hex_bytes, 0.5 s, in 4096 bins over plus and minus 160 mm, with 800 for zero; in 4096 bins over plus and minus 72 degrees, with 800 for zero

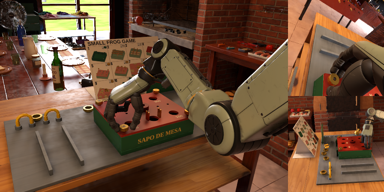R -48 411 718, 1 100 1, -100 1 -9, 30, tips 19 31 148, 31 81 150, 8 81 150, -13 48 79. Base. Camera 522, 1 39 92, 100 -3 0

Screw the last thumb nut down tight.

7F98037FF7FA7FF3B7BB6800800800800800800800800800800800800800800800
